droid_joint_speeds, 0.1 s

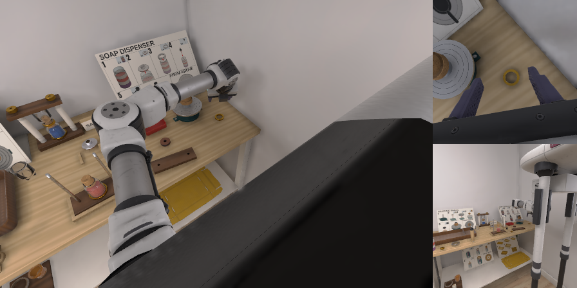R joints 4 91 96 79 117 67 -63, 785 -466 125, 48 -24 -84, -45 -89 -1, 70. Torso joints 665. Base. Head -36 50. Camera 232 -45 652, 52 -38 -77, -59 -81 0

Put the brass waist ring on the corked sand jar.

[0.00, -0.22, 0.16, -0.04, 0.21, -0.26, 0.02, 0.36, 0.001, 0.000, 0.000, 0.00, 0.00, 0.00]
